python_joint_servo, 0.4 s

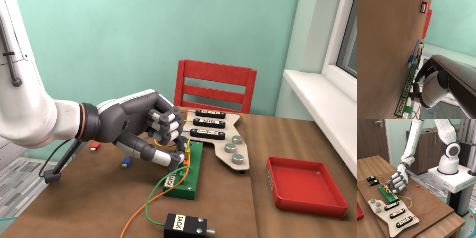R joints 27 20 143 -46 -81 -32, 579 -12 812, 92 -1 -38, 5 100 8, 0, tips 22 51 156, 26 79 158, 9 64 89, -14 61 79, -31 60 72. Torso joints 397. Base. Camera 621 -515 1106, -12 91 -40, 99 15 6
arm.servo_j([0.469, 0.357, 2.487, -0.811, -1.414, -0.567])
arm.gripper.move(0.000)
arm.move_thumb(0.022, 0.051, 0.156)
arm.move_index(0.026, 0.079, 0.158)
arm.move_middle(0.009, 0.064, 0.089)
arm.move_ring(-0.014, 0.061, 0.079)
arm.move_little(-0.031, 0.060, 0.072)
torso.move(0.397)
base.move(0.000, 0.000, 0.000)

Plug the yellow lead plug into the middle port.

arm.servo_j([0.471, 0.372, 2.484, -0.808, -1.419, -0.574])
arm.move_thumb(0.029, 0.081, 0.138)
arm.move_index(0.032, 0.052, 0.139)
